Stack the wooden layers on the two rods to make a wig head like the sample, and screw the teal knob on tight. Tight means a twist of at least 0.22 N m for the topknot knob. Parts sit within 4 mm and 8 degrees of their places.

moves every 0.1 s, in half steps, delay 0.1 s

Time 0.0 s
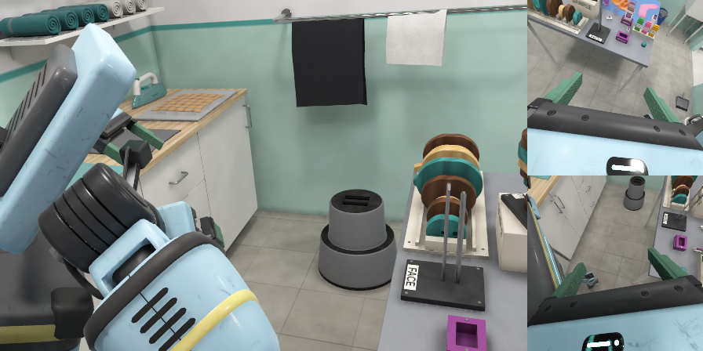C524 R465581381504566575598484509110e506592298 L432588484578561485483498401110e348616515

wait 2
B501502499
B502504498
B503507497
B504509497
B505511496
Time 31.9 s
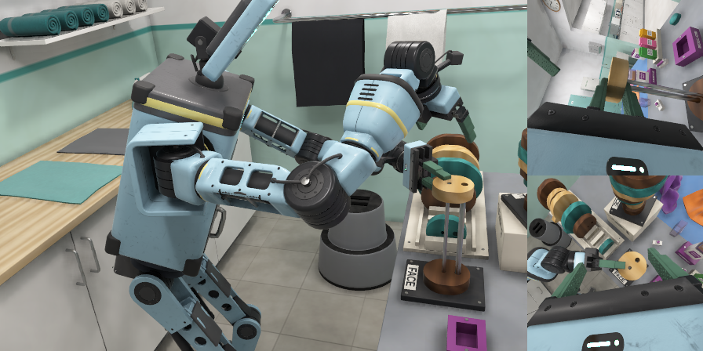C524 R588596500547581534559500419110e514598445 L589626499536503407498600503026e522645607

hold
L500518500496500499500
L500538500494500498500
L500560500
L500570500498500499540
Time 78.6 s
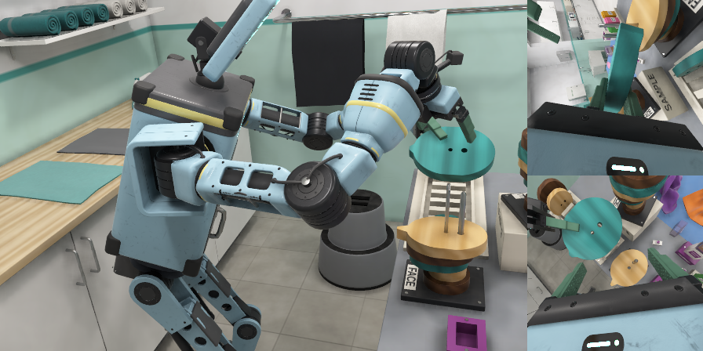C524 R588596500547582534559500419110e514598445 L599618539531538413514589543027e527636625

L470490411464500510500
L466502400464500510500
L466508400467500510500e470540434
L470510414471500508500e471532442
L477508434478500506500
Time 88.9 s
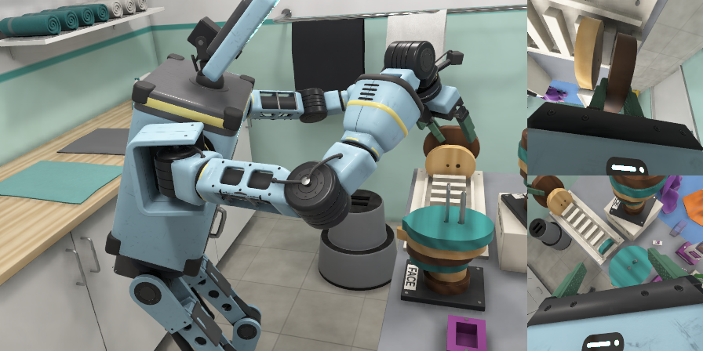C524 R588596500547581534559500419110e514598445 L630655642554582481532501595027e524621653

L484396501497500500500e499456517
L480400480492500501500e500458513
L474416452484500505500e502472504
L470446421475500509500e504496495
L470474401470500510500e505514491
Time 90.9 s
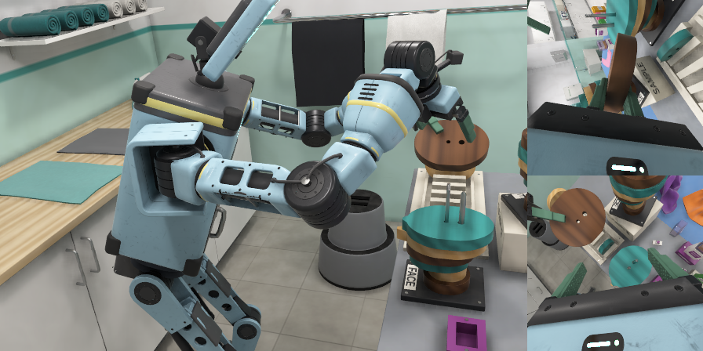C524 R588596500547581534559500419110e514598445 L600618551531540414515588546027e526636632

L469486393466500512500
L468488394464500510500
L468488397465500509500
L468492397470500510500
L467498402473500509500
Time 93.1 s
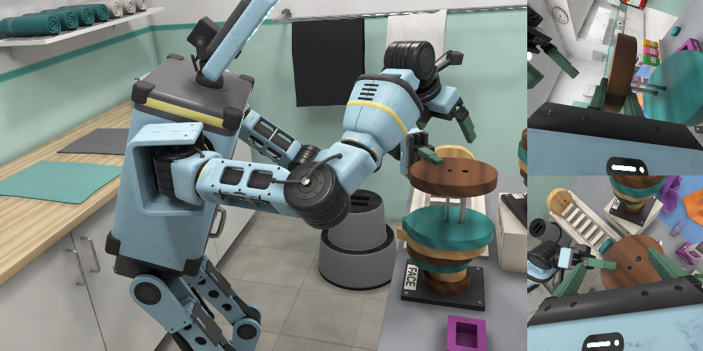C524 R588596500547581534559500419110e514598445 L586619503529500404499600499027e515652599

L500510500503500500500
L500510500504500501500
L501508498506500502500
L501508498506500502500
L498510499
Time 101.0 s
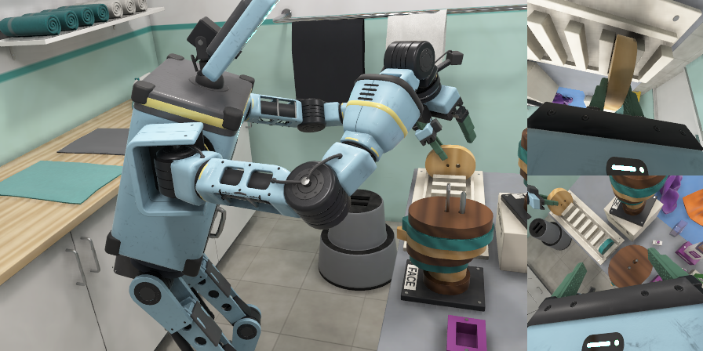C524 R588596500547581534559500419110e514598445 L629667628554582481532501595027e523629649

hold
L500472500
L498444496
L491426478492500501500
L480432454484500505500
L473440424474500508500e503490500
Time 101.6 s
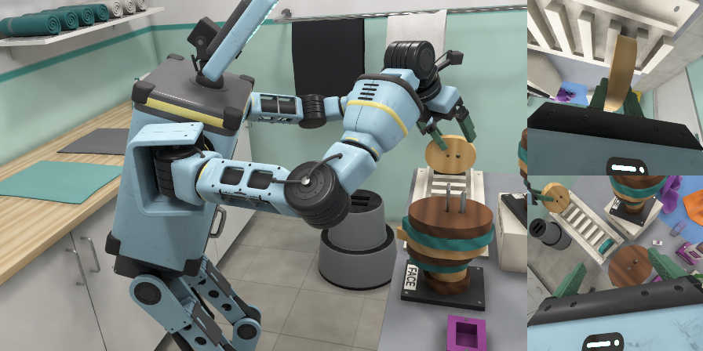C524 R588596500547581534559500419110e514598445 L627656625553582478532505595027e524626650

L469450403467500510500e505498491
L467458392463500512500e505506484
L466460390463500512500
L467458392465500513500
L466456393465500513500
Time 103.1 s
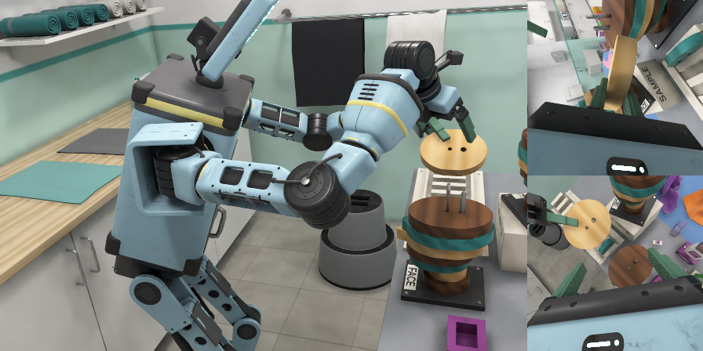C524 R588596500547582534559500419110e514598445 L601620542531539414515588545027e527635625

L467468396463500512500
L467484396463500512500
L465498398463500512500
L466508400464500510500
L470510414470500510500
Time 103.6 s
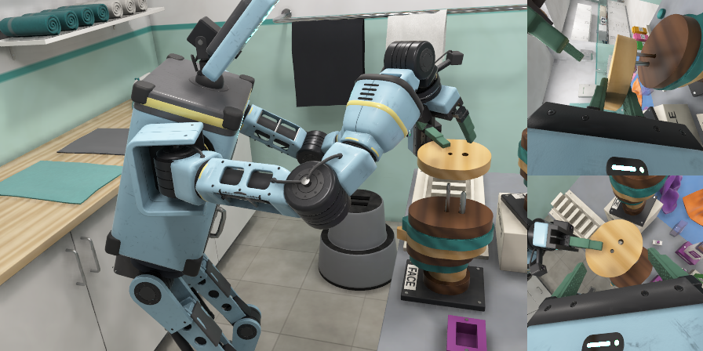C524 R588596500547582534559500419110e514598445 L592615514528512405504599513027e523643607

L476508436477500507500
L488510466488500503500
L496514489
L500508500
L499506502
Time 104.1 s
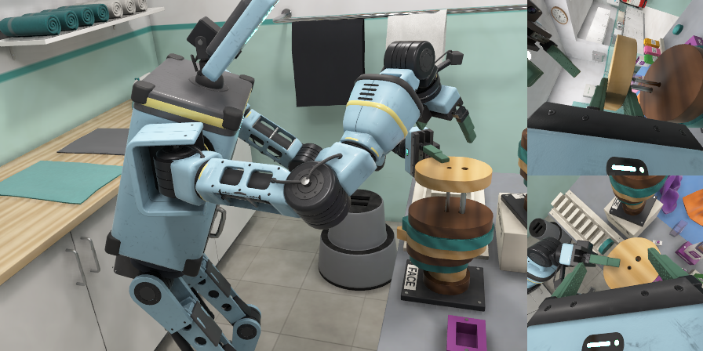C524 R588596500547581534559500419110e514598445 L588618502528500404499600500027e516649596

hold
L500500500497500500500
hold
hold
hold
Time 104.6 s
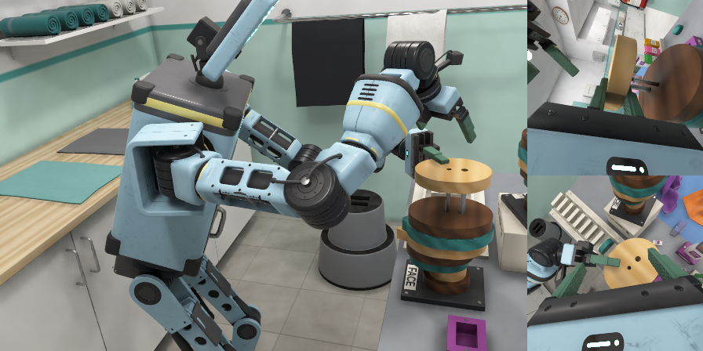C524 R588596500547581534559500419110e514598445 L588619502528499404499600499027e516650596

L500502500
L501504498
L501508498
L501508498
L500510500500498500500
L498508499503500500500
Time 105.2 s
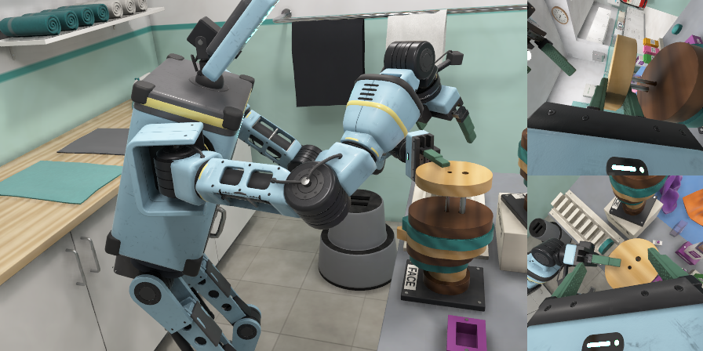C524 R588596500547581534559500419110e514598445 L589621502528500404499600499027e515650596

L498510499507500500500
L501508498507500500500
L501508498504500501500
L500510500
L500512500
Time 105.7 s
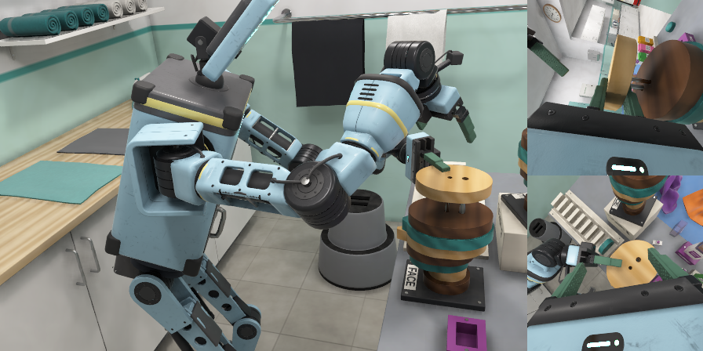C524 R588596500547581534559500419110e514598445 L589623501528505404498600504027e516650596

L500512500
L500508500
L499508502497500500500
L499510502496500499500
L500508500
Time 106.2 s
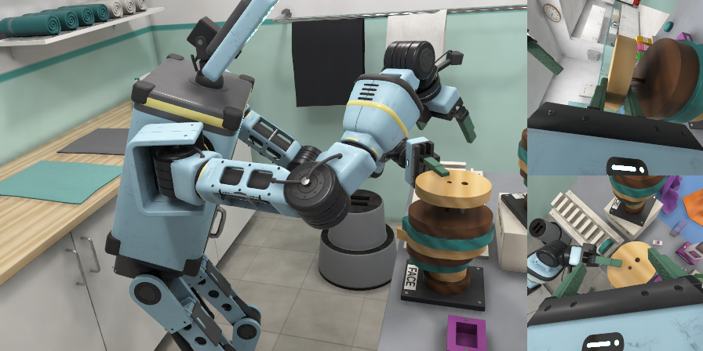C524 R588596500547581534559500419110e514598445 L589626502528504404498600503027e515651597

hold
hold
L499500502497500500510
L499510502497500500509
L500522500497500500500
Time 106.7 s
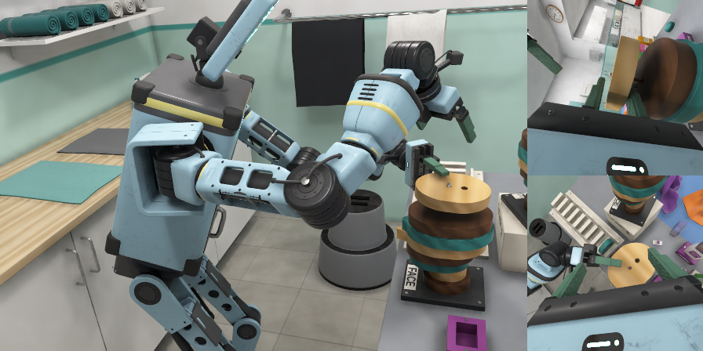C524 R588596500547581534559500419110e514598445 L589627502528502404499600502037e514652596

L500524500497500498500
L499520502
L496512512497500500500
L493504525497500500503e496514525
L491500531500500500500e497514530
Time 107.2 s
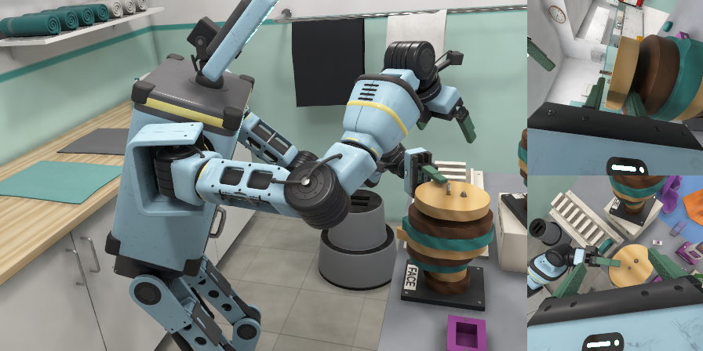C524 R588596500547581534559500419110e514598445 L588632503529500404499600499036e512655597

L491500531
L492502524
L494506518
L494504518
L493502522
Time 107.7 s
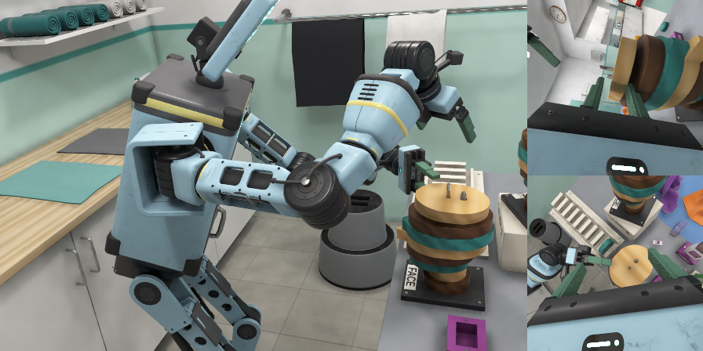C524 R588596500547581534559500419110e514598444 L586633510529500404499600500039e510658603

L493500522
L495500519
L497500510
hold
hold
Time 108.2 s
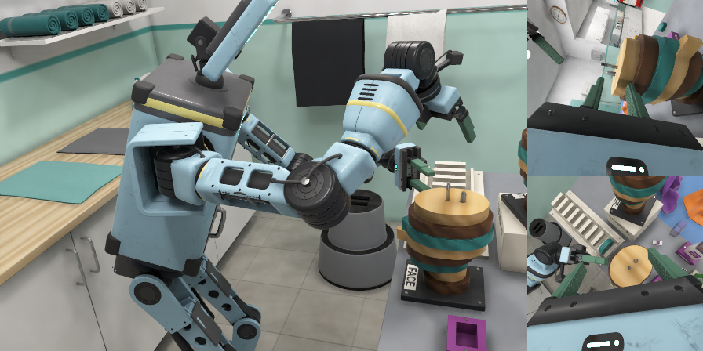C524 R588596500547581534559500419110e514598445 L585633515529500404499600500039e509660606

L497508520507500498500
L492514540516500495500
L498522536527500491500
L504526521533500487500
L507530513534500488500
L509532512536500490500
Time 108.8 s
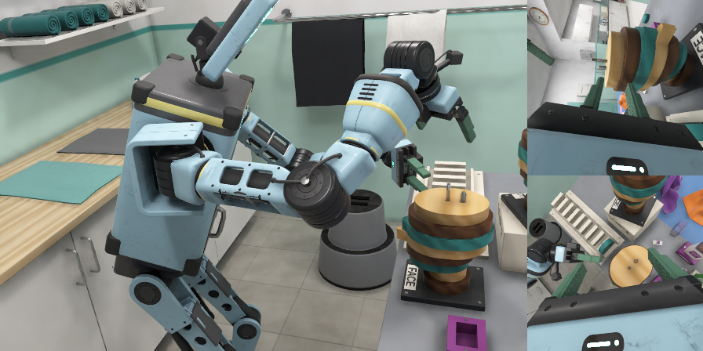C524 R588596500547581534559500419110e514598445 L584636521529512405505599514039e511659614

L507530513537500488500
L508528516537500488503
L509528515536500490500
L509530515536500490500
L508530516537500488500
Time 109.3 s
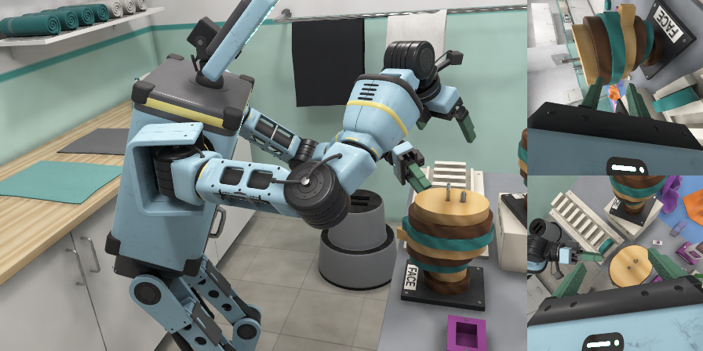C524 R588596500547581534559500419110e514598445 L586645525532542415516586548042e517653618

L508528516535500487500
L508526516535500487500
L509528517536500490500
L509528517536500490500
L509526517536500490500
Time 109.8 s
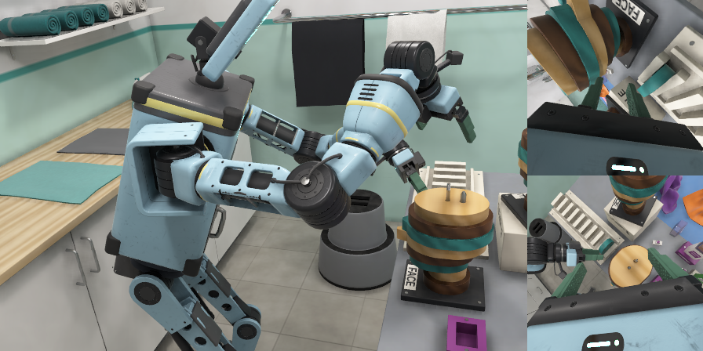C524 R588596500547581534559500419110e514598445 L588652528537562431524566572042e521647619

L509524517537500488500
L508526519537500488500
L508526519537500488500
L509526517537500488500e513476493
L509522517534500488500
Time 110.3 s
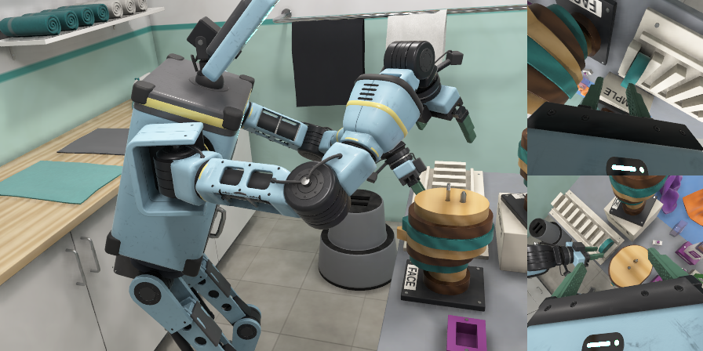C524 R588596500547581534559500419110e514598445 L591659533545577454529535589042e524641617

L509522517534500488500
L506518515529500492500
L506512512520500493500
L504508508511500496500
L500504503506500499500
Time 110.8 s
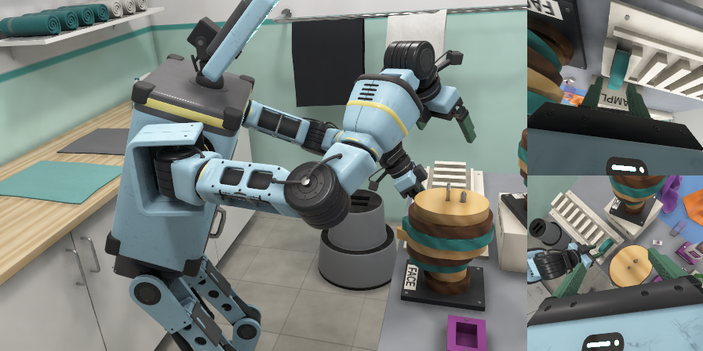C524 R588596500547581534559500419110e514598445 L593665538553582479532503595042e527637614

L500502500503500500500
hold
hold
hold
L514518495
L527538491
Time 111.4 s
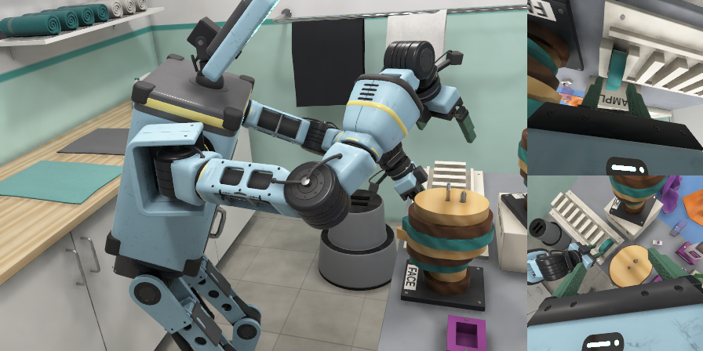C524 R588596500547581534559500419110e514598445 L593666538553583482532500595042e527637614

L530546490
L527540491
L515524494
hold
hold
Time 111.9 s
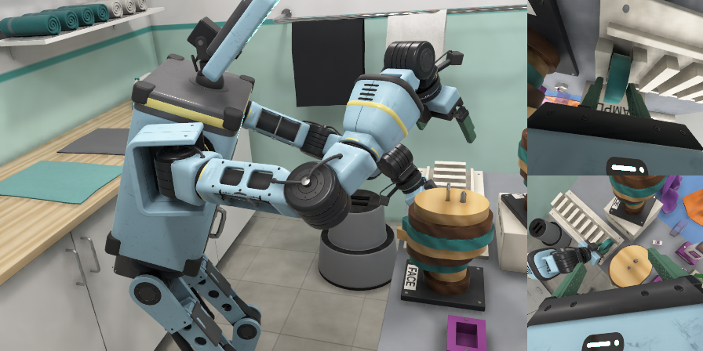C524 R588596500547582534559500419110e514598445 L600676536553583482532501595042e526638608

L500500503500500500460
L502500501500500500460
L500500500500500500468
hold
hold
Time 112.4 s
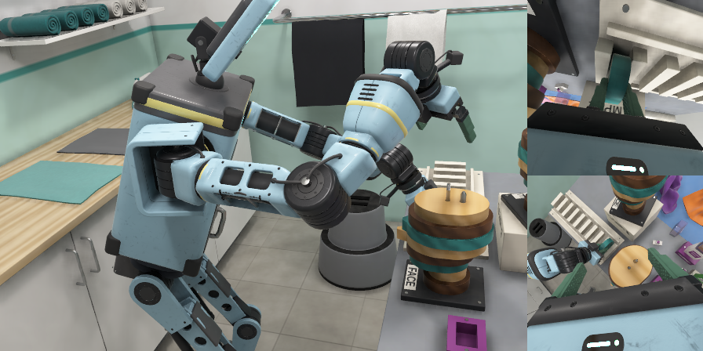C524 R588596500547581534559500419110e514598445 L600675536553582481532501595027e526638608

hold
L500474500
L500446500
L496424499e515466507
L493418500496500502500e515464509
L493420492484500505500
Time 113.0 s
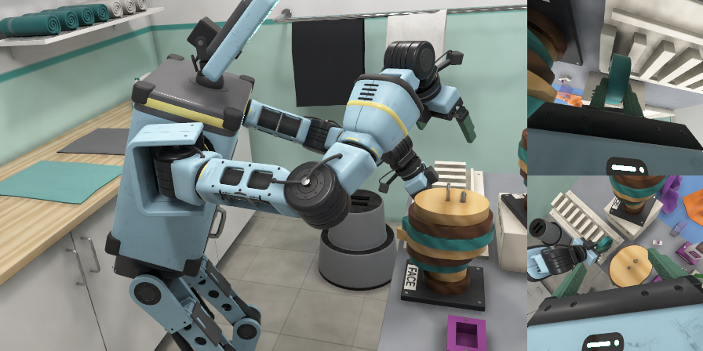C524 R588596500547581534559500419110e514598445 L599666536553582481532501595027e528634609

L494432485473500509500
L495444484467500510500
L496454482466500512500
L497460480466500512500
L497458478466500512500
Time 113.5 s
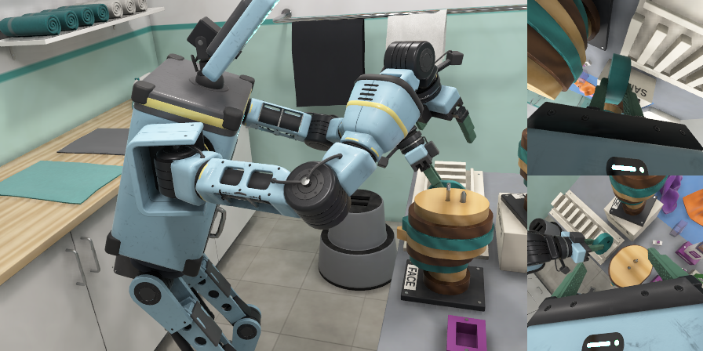C524 R588596500547581534559500419110e514598445 L598647532546579460530529591027e529631612

L496458479466500512500
L496458479466500512500
L497458480464500510500
L496456482464500510500
L498456483466500512500
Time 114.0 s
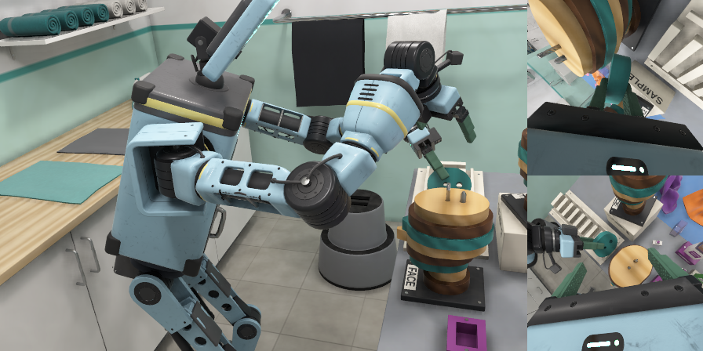C524 R588596500547581534559500419110e514598445 L597636527538567436526559577027e528633611

L497454480466500512500
L497454480466500512500
L496454482464500510500e495508496
L498456483464500510500
L499456484466500512500
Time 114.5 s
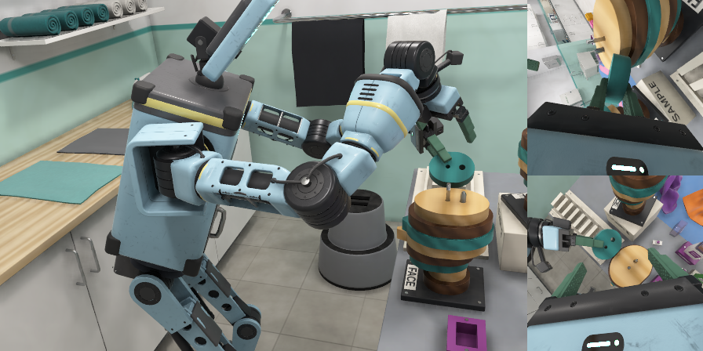C524 R588596500547581534559500419110e514598445 L596623522532547418518582554027e527635610

L497458480466500512500
L494460475466500512500
L488474463466500512500
L483486449465500509500
L479502436464500510500
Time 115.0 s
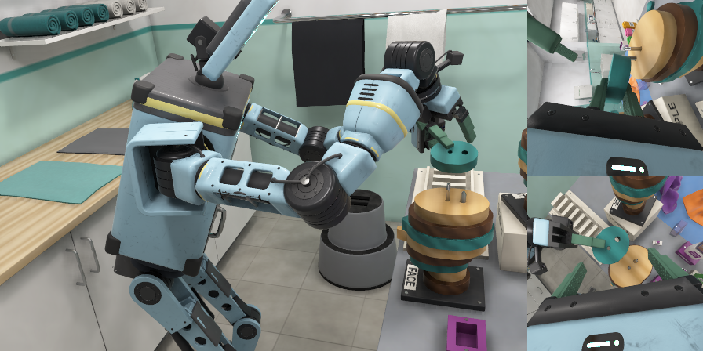C524 R588596500547582534559500419110e514598444 L595614515528522407508596525027e524639605

L477508429466500512500
L480510437473500509500
L484510452480498507500
L490512474488498503500
L496512492
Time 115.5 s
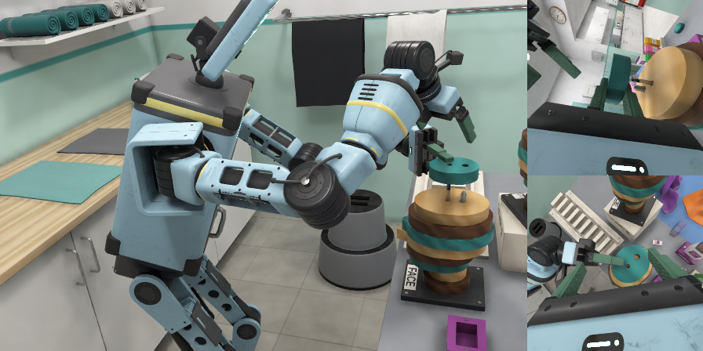C524 R588596500547581534559500419110e514598444 L590617499528501404499600500027e516647592

L500508500
L500506500
L500504500
hold
hold
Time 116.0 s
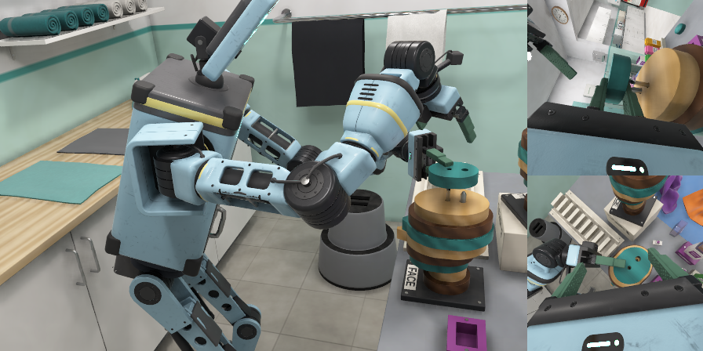C524 R588596500547581534559500419110e514598445 L589619499529500404499600499027e515648591

hold
L500500500
L500502497
L500506497500502500500
L500510497
L500510500
L500510500502500501500
L500510500504500501500
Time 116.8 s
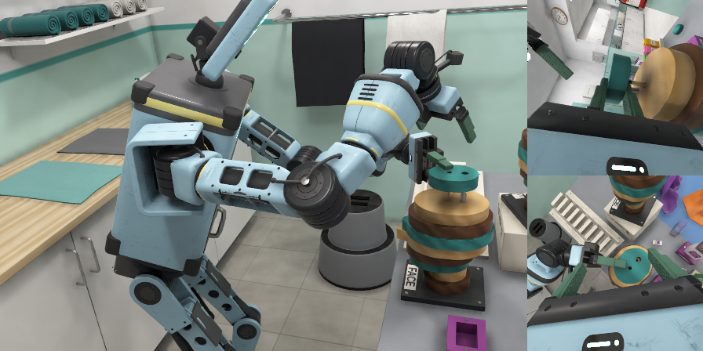C524 R588596500547581534559500419110e514598444 L589620498528500404499600500027e515649591

L501510498507500500500
L501512498507500500500
L498512499
L498512499
L498510499
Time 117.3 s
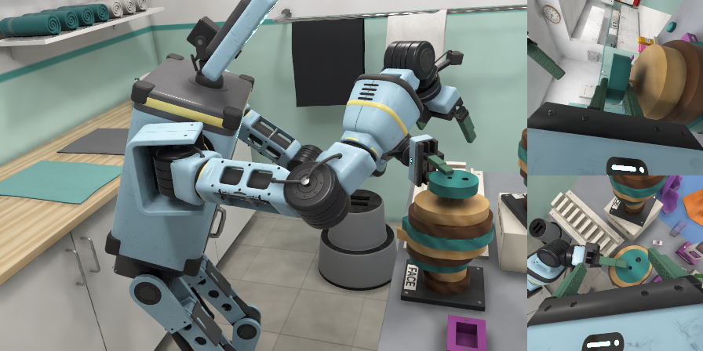C524 R588596500547581534559500419110e514598444 L590624498528505404499600504027e515648592

L500510500
hold
hold
hold
L500500500497500500510
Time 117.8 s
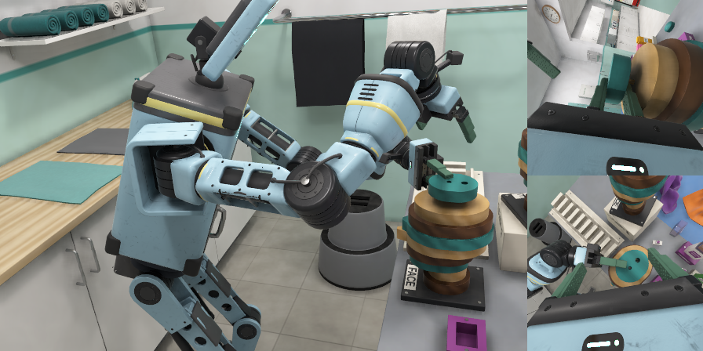C524 R588596500547581534559500419110e514598444 L589626498528505404499600504027e514649592

L500498500496500499500
L500498500493500500500
L499496502493500500500
L495500509
L495500516
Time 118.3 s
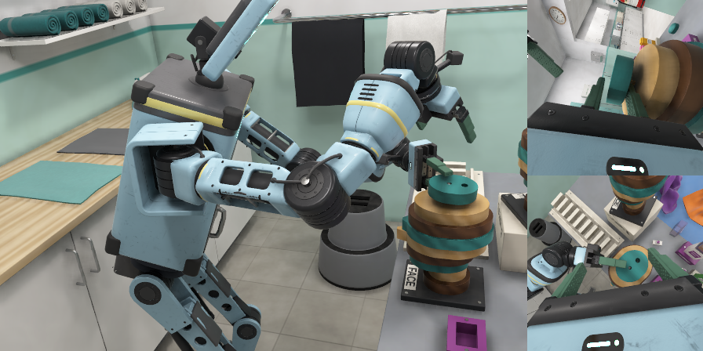C524 R588596500547581534559500419110e514598444 L589625498528500404499600500037e513650591

L495500519
L495498519
L497498518
L497498518
L494498521
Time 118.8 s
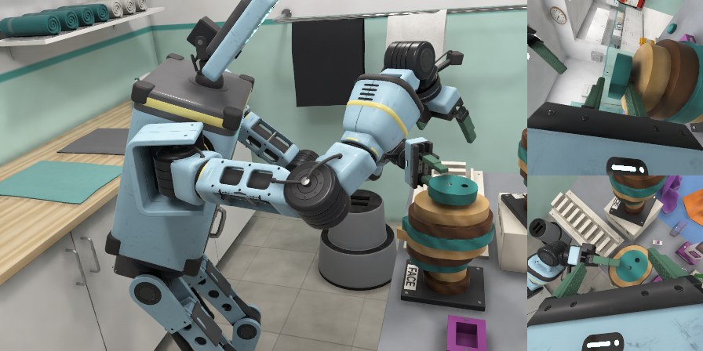C524 R588596500547581534559500419110e514598444 L588626503528500404499600500037e512653594

L493498522
L493500522
L493500520
hold
L500500503
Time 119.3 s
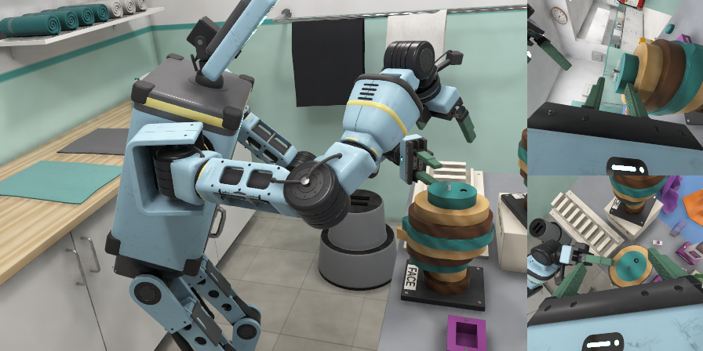C524 R588596500547581534559500419110e514598444 L586625508528500404499600500037e511656598

hold
L500500500
R500502497 L498500506
R493508482500502500500 L490500530
R488518463 L479498557
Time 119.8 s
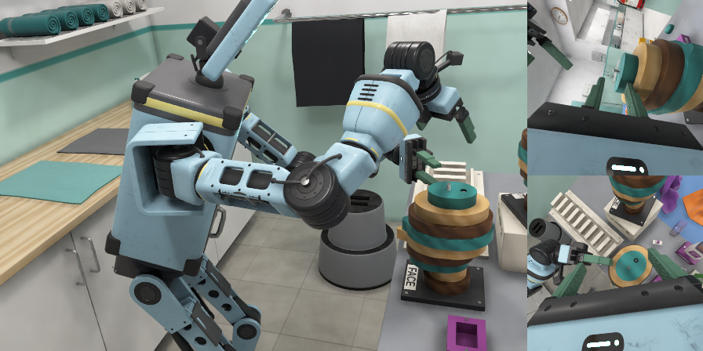C524 R588596500547581534559500419110e514598444 L586625509528500404499600500037e511656599

R482530438502504501500 L465494579
R478540420502506501495 L454486586
R472546402500508500500 L450484585
R467552392499508502495 L448482581
R467556386499508502500 L455484569
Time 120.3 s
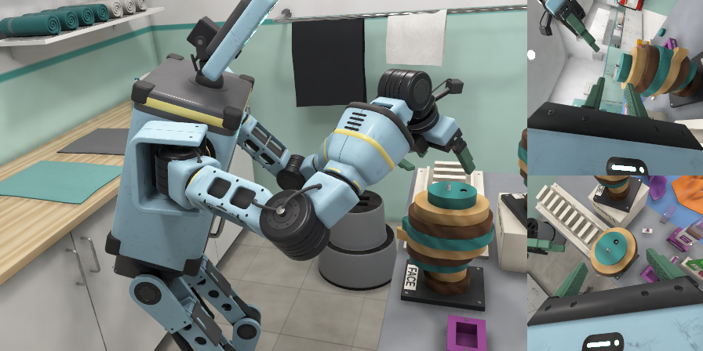C524 R581606479549582531554500416101e503605432 L576622531528500404499600500037e505664613

R468558387497510500495 L465488552
R470556388496510499500 L482494527
R470554388496510499494
R468556384497510498500 L500500500
R468556384497510498495
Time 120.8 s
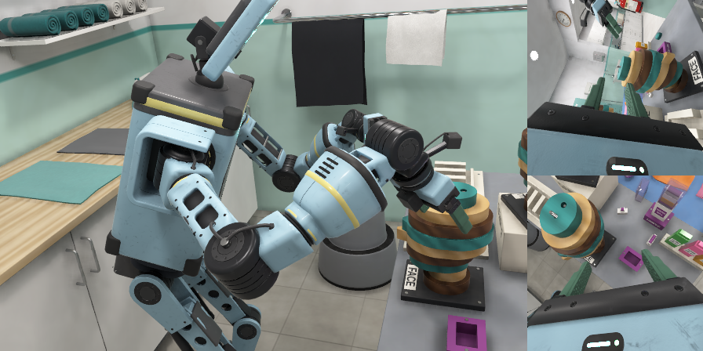C524 R572621449552582524546497411090e481610416 L569620540528500404499600500037e501668622

R468556384496510499500
R470554388497510500496
R470556388498508499500
R468558387498508499500
R471560387498510499500
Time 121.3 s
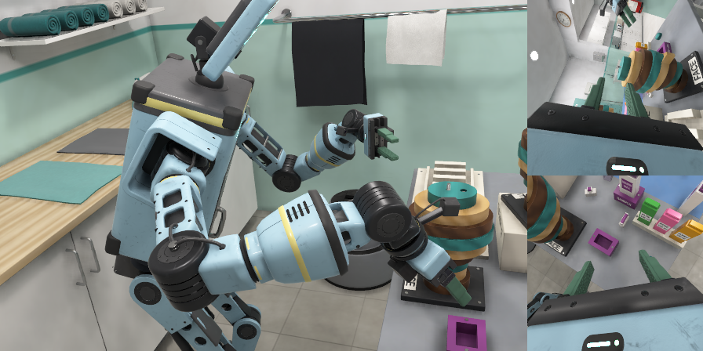C524 R563636418554582518539494408081e460608409 L570620540528500404499600500037e501668622

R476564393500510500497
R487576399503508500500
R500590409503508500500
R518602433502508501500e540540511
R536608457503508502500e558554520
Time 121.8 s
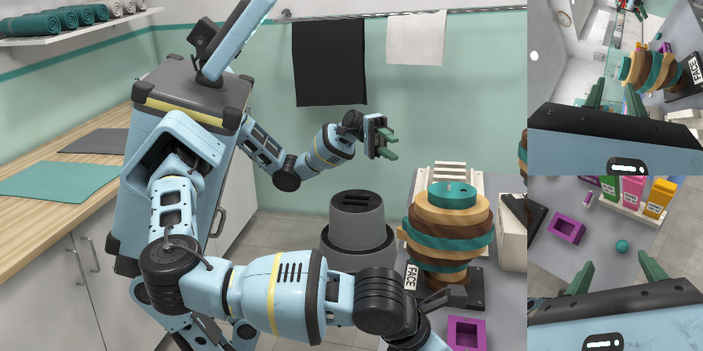C524 R559654393556582515532495405078e455609409 L569620540528500404499600500037e501668622

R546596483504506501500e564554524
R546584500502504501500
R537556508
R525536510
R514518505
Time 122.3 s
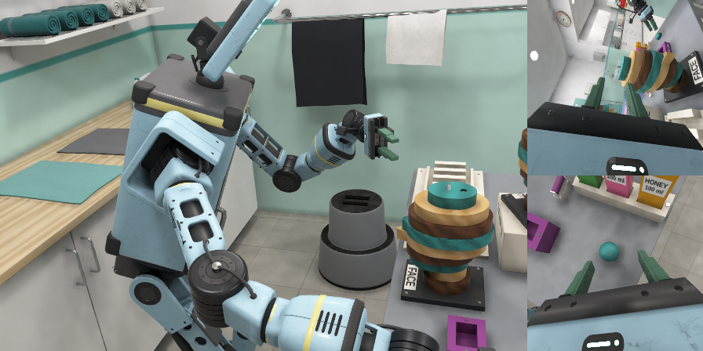C524 R569678388555582514528498404078e470621414 L570620540528500404499600500037e501668622

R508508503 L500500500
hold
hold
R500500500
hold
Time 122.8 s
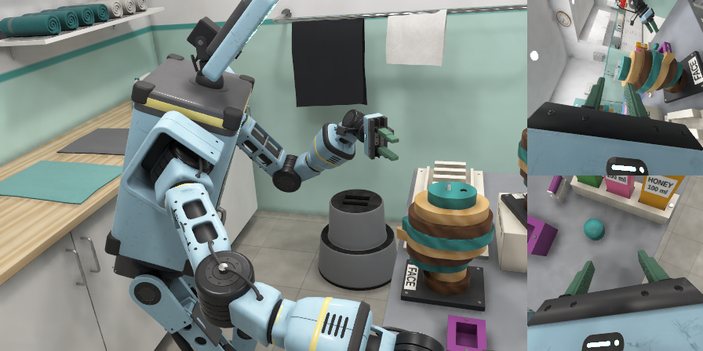C524 R571680388556582514528497404078e473623416 L570620540528500404499600500037e501668622

hold
hold
R515500517501498498500
R531500532501494498500
R543502546500492500500
R549500551500490500500
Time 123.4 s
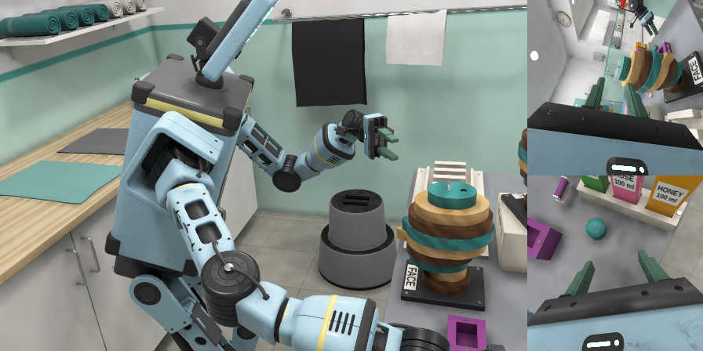C524 R575680392556582516530498405078e475624417 L569620540528500404499600500037e501668622

R541500542500492500500
R528500529500496500500
R513500515500498500500
R505500506
hold
